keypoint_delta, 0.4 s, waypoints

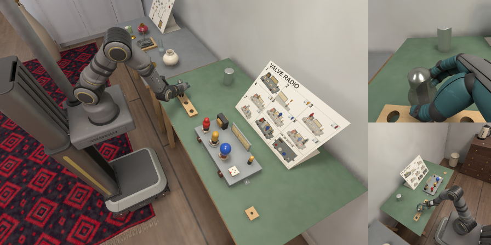R -58 739 801, -17 64 75, 98 0 22, 38, tips 12 13 104, 20 63 105, 5 65 106. Base. Camera 835, -4 81 59, 100 5 0

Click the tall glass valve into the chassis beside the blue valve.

R500495500517500505482500497t502521496i499492498m500491497 B500500500
